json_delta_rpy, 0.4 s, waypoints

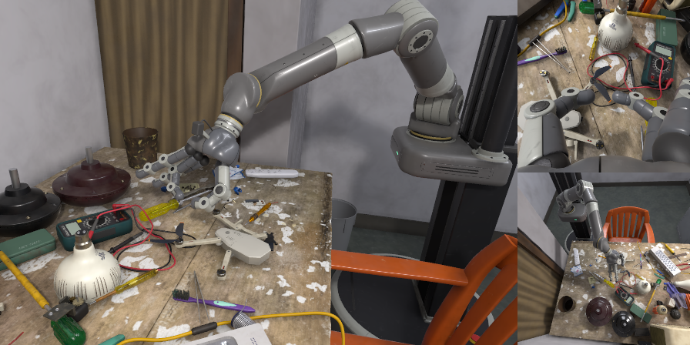R 668 563 98, 32 58 -75, 91 -42 7, 27, tips 0 -26 158, 30 124 157, 0 24 161, -30 124 157. Camera 405 1232 473, 15 -91 -39, -98 -18 5

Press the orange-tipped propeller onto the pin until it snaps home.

{"arm": {"position": {"x": -14.4, "y": -29.5, "z": 12.5}, "rotation": {"roll": 7.4, "pitch": -3.8, "yaw": 10.3}, "thumb": {"thumb_x": 0.0, "thumb_y": -0.1, "thumb_z": -0.2}, "index": {"index_x": 0.0, "index_y": -0.7, "index_z": 0.3}, "middle": {"middle_x": 0.0, "middle_y": -0.1, "middle_z": -0.1}, "ring": {"ring_x": 0.0, "ring_y": -0.6, "ring_z": 0.8}}}
